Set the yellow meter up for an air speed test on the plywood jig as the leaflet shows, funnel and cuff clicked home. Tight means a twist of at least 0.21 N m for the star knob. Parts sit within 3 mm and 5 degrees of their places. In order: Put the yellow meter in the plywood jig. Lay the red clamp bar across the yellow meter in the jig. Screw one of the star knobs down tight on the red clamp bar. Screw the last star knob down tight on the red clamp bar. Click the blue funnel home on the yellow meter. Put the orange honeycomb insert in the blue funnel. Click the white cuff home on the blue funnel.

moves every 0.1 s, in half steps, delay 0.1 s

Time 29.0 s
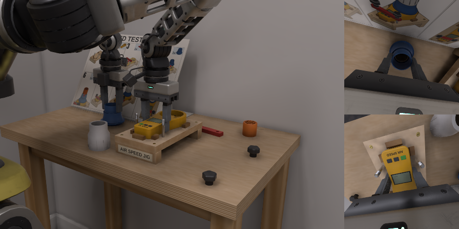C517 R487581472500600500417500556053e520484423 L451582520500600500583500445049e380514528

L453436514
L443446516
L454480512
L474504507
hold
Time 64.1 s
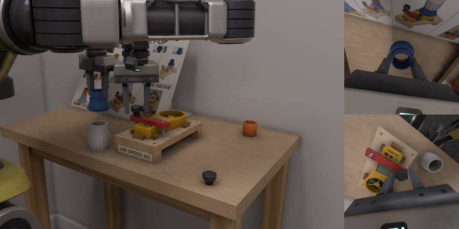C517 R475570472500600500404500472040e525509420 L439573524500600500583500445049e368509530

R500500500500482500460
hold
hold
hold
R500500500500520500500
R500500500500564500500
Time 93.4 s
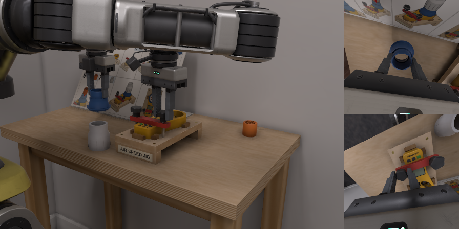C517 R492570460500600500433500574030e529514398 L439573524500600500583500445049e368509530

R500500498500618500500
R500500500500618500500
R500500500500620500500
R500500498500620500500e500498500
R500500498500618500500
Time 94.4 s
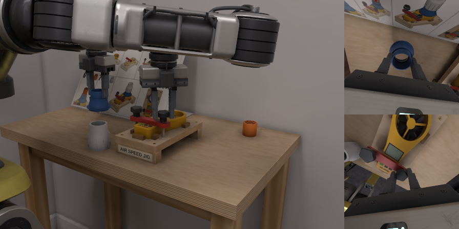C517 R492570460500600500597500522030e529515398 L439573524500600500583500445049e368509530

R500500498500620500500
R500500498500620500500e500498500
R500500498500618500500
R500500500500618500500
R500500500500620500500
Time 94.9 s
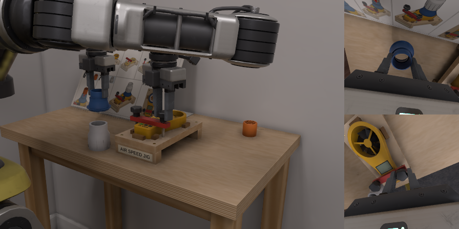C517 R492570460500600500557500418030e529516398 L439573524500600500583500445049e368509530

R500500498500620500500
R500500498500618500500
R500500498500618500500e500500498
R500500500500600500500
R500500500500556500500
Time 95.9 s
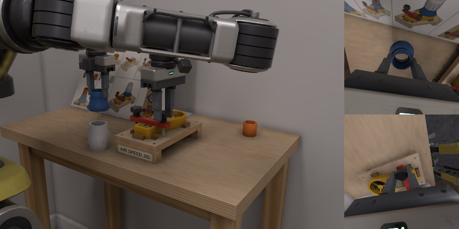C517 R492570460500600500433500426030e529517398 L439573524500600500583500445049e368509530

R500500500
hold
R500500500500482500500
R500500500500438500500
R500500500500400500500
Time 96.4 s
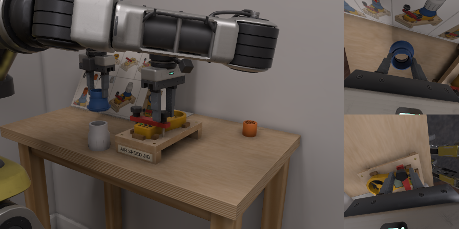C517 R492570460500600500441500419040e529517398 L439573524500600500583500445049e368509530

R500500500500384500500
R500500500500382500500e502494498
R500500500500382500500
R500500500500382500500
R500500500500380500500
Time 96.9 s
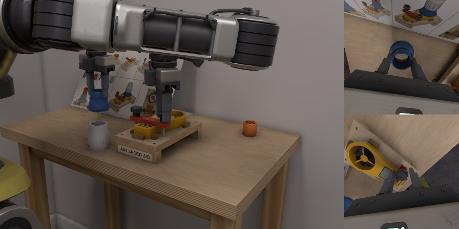C517 R492570460500600500541500409040e529516398 L439573524500600500583500445049e368509530

R500500500500380500500e502492498
R500500500500382500500
R500500500500382500500
R500500500500382502500
R500500500500382502500
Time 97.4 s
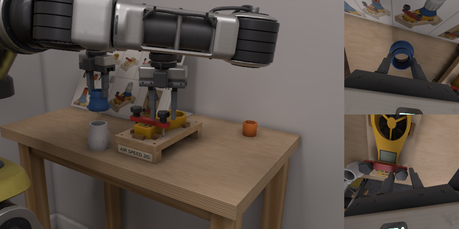C517 R492570460500600500600500495040e529515398 L439573524500600500583500445049e368509530

R500500500502382500500e500492498
R500500500502382500500
R500500500500382500500
R500500500500382500500
R500500500500382500500
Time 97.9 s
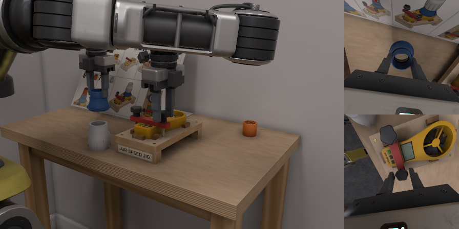C517 R492570460500600500552500586040e529514398 L439573524500600500583500445049e368509530

R500500500500382500500e500492504
R500500500500380500500
R500500500500380500500
R500500500500382500500
R500500500500382500500
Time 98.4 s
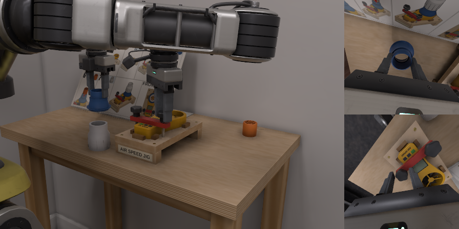C517 R492570460500600500448500585040e529513398 L439573524500600500583500445049e368509530

R500500500500382500500
R500500500500382500500e500492502
R500500500500382500500
R500500500500400500500
R500500500500444500500
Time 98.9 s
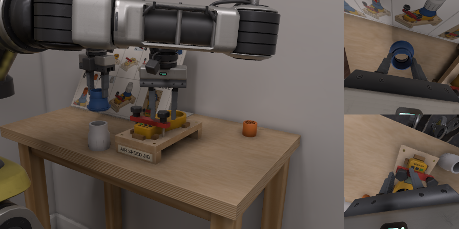C517 R492570460500600500400500495040e529513398 L439573524500600500583500445049e368509530

R500500500500482500460
hold
R500500500
hold
R500500500500518500500
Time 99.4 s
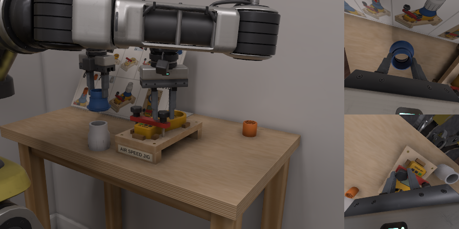C517 R493570460500600500402500480030e529513398 L439573524500600500583500445049e368509530

R500500500500562500500
R500500500500602500500
R500500500500616500500e500500500
R500500500500618500500
R500500500500618500500
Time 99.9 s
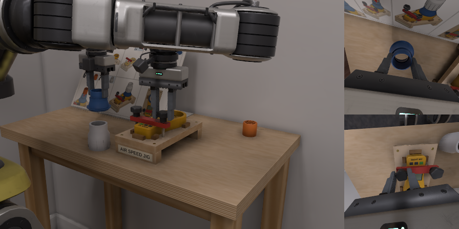C517 R492570460500600500409500541030e529513398 L439573524500600500583500445049e368509530

R500500500500618500500
R500500500500618500500e500500500
R500500500500620500500
R500500500500620500500
R500500498500618500500
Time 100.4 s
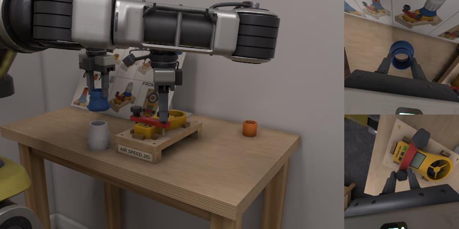C517 R492570460500600500493500600030e529514398 L439572524500600500583500445049e368509530

R500500498500618500500e500498500
R500500498500618500500
R500500498500618500500
R500500498500620500500
R500500498500620500500
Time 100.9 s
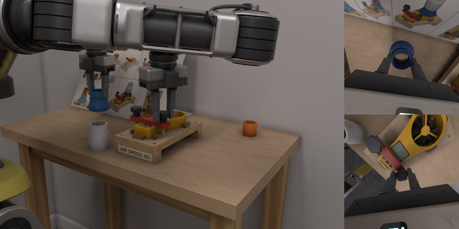C517 R492570460500600500590500543030e529515398 L439573524500600500583500445049e368509530

R500500498500618500500
R500500498500618500500e500496500
R500500498500618500500
R500500498500618500500
R500500498500620500500
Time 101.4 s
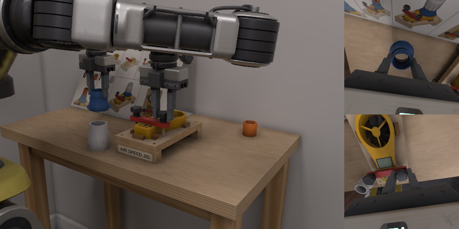C517 R493570460500600500580500440030e529515398 L439573524500600500583500445049e368509530

R498500498500620500500
R498500498500618500500
R498500498500618500500
R498500498500618500500e500498500
R498500500500618500500
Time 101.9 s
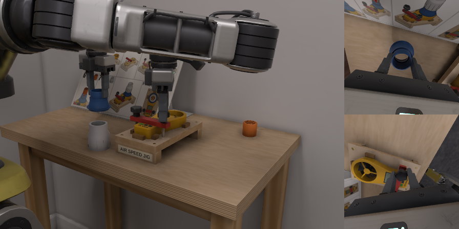C517 R493571460500600500484500401030e529517398 L439573524500600500583500445049e368509530

R498500500500600500500
R498500500500556500500
R498500500500518500500
hold
hold
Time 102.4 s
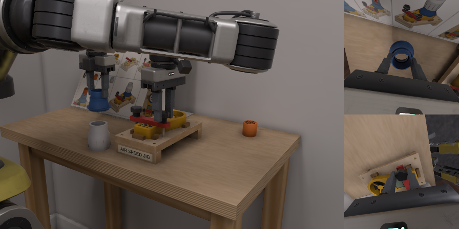C517 R493571460500600500432500426030e529517398 L439573524500600500583500445049e368509530

R498500500500500500510
hold
R500500500
hold
R502500500500482500500
R500500500500436500500
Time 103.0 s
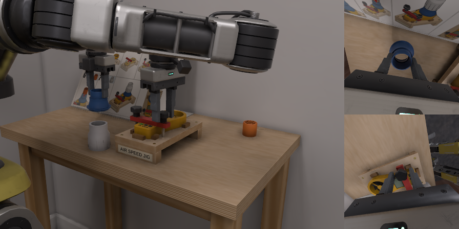C517 R492571460500600500432500426040e528518398 L439573524500600500583500445049e368509530

R500500500500398500500
R500500500500384500500
R500500500500382500500e502490498
R500500500500382500500
R500498500500382500500
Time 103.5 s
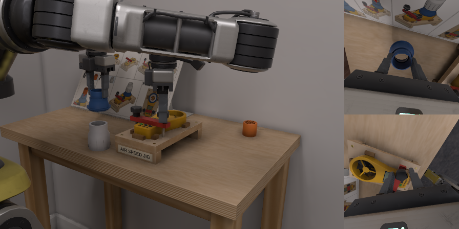C517 R492571460500600500510500401040e529517398 L439572524500600500583500445049e368509530

R500500500500382500500
R500500500500382500500
R500500500500382500500
R500500500500380500500e502492498
R500500500500380500500
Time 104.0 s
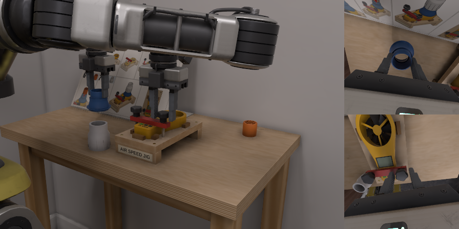C517 R492571460500600500593500462040e529516398 L439573524500600500583500445049e368509530

R500500500500382502500
R500500500500382502500
R500500500500382500500
R500500500502382500500e500490500
R500500500500382500500
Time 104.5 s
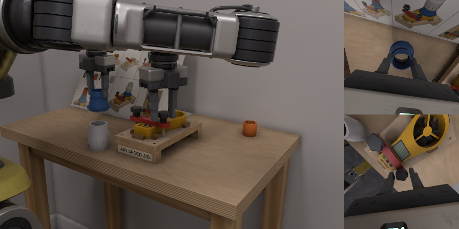C517 R492571460500600500576500565040e529515398 L439573524500600500583500445049e368509530

R502498500500382500500
R500500500500382500500
R500500500500382500500
R500500500500382500500
R500500500500382500500
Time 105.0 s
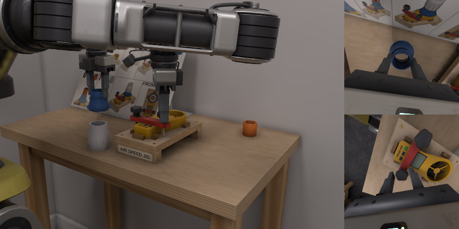C517 R492571460500600500478500598040e529514398 L439573524500600500583500445049e368509530

R500500500500382500500e500492502
R500500500500380500500
R500500500500380500500
R500502500500382500500
R500500500500400500500
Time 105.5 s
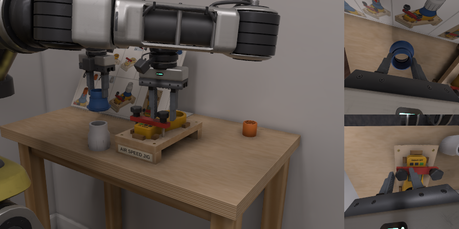C517 R492570460500600500407500536040e529513398 L439573524500600500583500445049e368509530

R500500500500444500500
R500500500500482500460
hold
hold
hold
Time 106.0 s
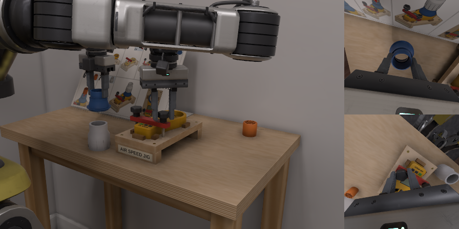C517 R492571460500600500402500479030e529513398 L439573524500600500583500445049e368509530

R500500500500518500500
R500500500500564500500e500494502
R500500500500602500500
R500500500500616500500
R500500500500618500500
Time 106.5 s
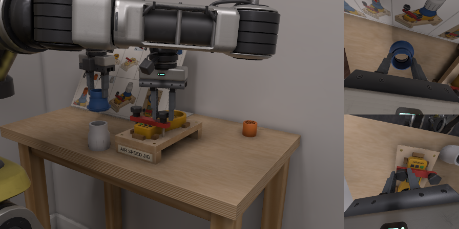C517 R492571460500600500405500531030e529512398 L439573524500600500583500445049e368509530

R500500500500618500500
R500500500500618500500
R500500500500618500500e500500500
R500500500500618500500
R500500500500618500500
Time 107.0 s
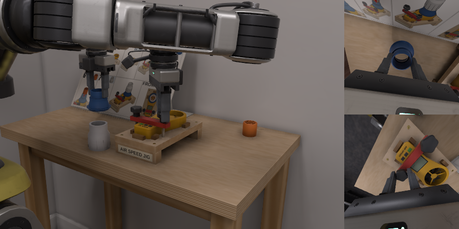C517 R492571460500600500482500598030e529514398 L439572524500600500583500445049e368509530

R500500498500618500500
R500500498500618500500e500502498
R500500498500620500500
R500500498500620500500
R500500498500618500500
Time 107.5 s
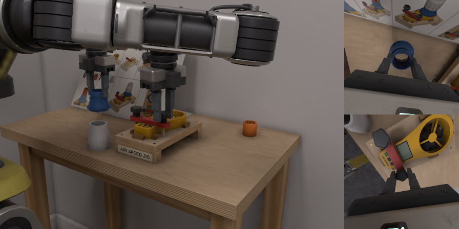C517 R492571460500600500579500561030e529515398 L439573524500600500583500445049e368509530

R500500498500618500500e500496500
R500500498500618500500
R500500498500618500500
R500500498500618500500
R500500498500620500500
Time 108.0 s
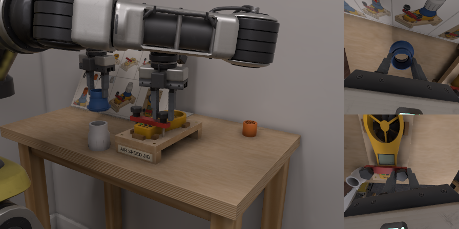C517 R493571460500600500591500459030e529515398 L439573524500600500583500445049e368509530

R500500498500620500500
R500500498500618500500
R500500498500618500500e500496500
R498500498500618500500
R498500498500618500500
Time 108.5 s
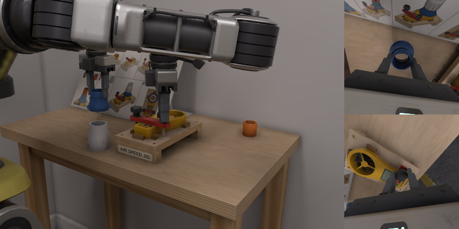C517 R493571460500600500506500400030e529517398 L439573524500600500583500445049e368509530

R500500498500618500500
R500500500500600500500
R500500500500556500500
R500500500500518500500
hold
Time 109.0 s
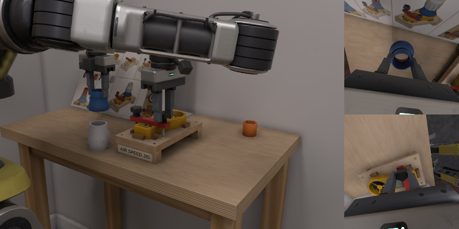C517 R493571460500600500433500425030e528518398 L439573524500600500583500445049e368509530

hold
R500500500500500500510
hold
hold
hold
R500500500500482500500
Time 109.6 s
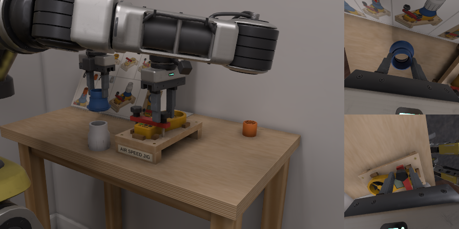C517 R493571460500600500433500426040e528518398 L439573524500600500583500445049e368509530

R500500500500436500500
R500500500500398500500
R500500500500384500500e502492498
R500500500500380500500
R500500500500380500500
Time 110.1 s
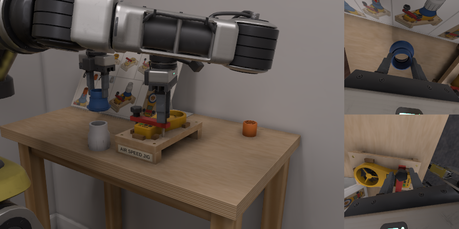C517 R493571460500600500490500401040e529517398 L439573524500600500583500445049e368509530

R498500500500380500500
R500500500500380500500e502492498
R500500500500380500500
R500500500500380500500
R500500500500380500500
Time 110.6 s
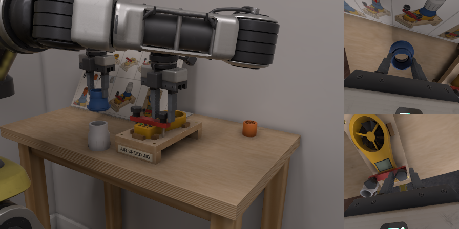C517 R493571460500600500584500446040e529516398 L439573524500600500583500445049e368509530

R500500500502380500500
R500500500500380500500e502492498
R500500500500382500500
R500500500500382500500
R500500500500380500500
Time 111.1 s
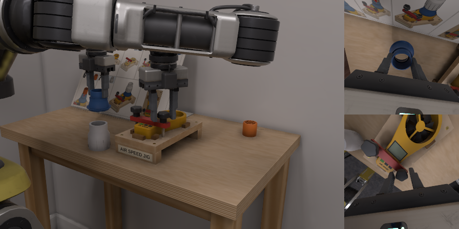C517 R492571460500600500587500550040e529515398 L439573524500600500583500445049e368509530

R500500500500380500500
R500500500500380500500e500492502
R500500500500380500500
R500498500500380500500
R500500500500398500500
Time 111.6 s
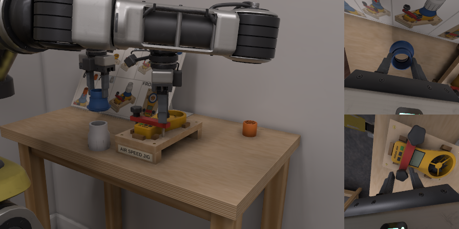C517 R492571460500600500495500600040e529514398 L439573524500600500583500445049e368509530

R500500500500444500500
R500500500500482500460
hold
hold
hold
